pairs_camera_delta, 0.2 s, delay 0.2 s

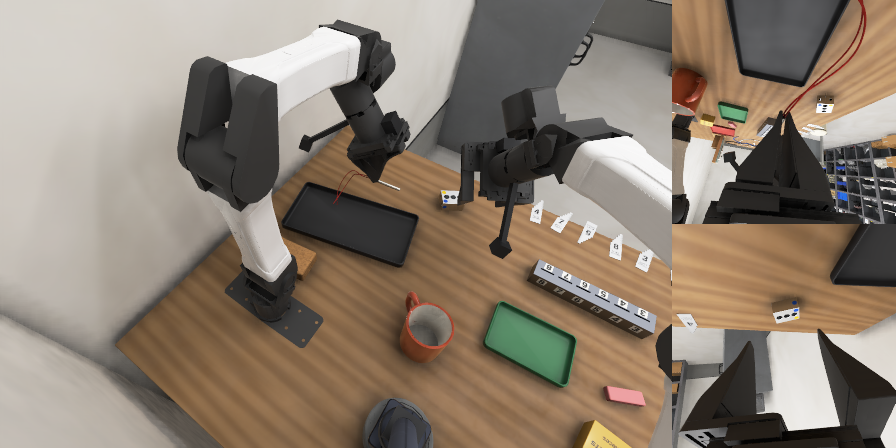R 275 -41 673, -5 5 100, -100 -4 -5, 72. L 73 -92 680, 48 68 55, 38 -73 56, 5. Camera 1437, 0 -60 -80

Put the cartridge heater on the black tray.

R: position x=+4 y=+10 z=-33 rotation rx=-5.7 ry=-1.3 rz=+0.0 | L: position x=-26 y=+63 z=+43 rotation rx=-1.0 ry=+2.4 rz=-1.9 grip=-2
